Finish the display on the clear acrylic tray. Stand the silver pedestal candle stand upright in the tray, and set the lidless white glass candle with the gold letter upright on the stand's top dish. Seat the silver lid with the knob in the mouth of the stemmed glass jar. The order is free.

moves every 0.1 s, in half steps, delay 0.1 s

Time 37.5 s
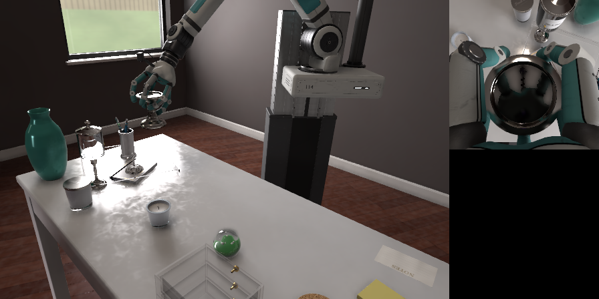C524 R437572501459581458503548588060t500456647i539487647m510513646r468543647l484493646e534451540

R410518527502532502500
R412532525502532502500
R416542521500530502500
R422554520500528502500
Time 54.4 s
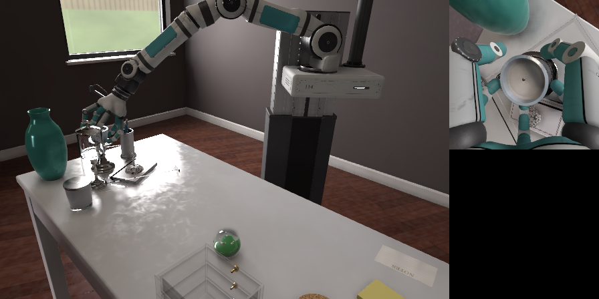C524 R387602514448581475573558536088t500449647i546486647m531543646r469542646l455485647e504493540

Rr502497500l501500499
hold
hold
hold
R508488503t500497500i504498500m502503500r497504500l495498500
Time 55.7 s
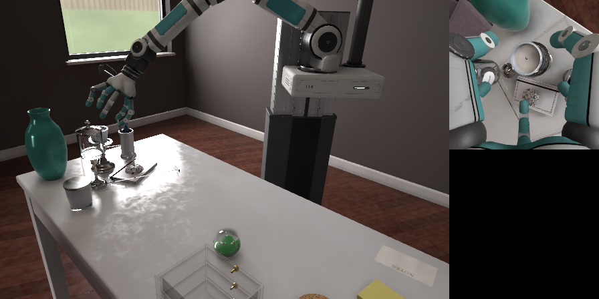C524 R397583519447581474573559536114t500435647i562480647m538553647r462553647l439480646e512475542

R517464507
R514474505
R510484503
R506490502
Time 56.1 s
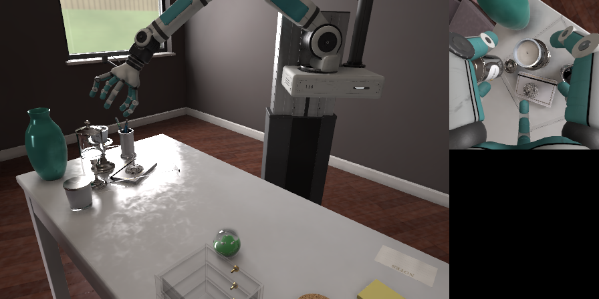C524 R400576520448581474573558536114t500435647i562480647m538553647r462553646l438480646e517468544

hold
hold
hold
hold
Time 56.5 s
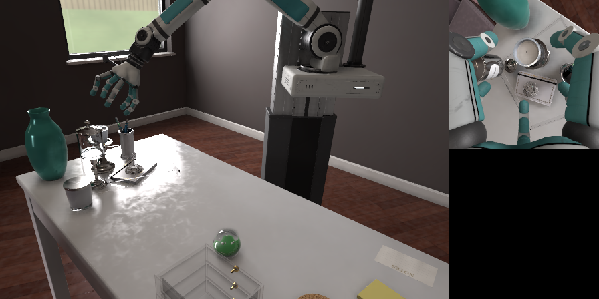C524 R401576521448581474573558536114t500435647i562480647m538553647r462553646l438480646e518467544

hold
hold
hold
hold
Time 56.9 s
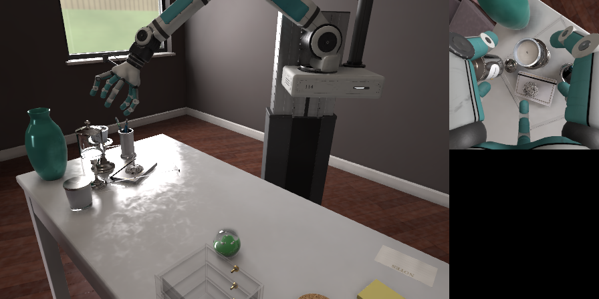C524 R401576521448581474573558536114t500435647i562480647m538553647r462553646l438480646e517467544

hold
hold
hold
hold
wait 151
done
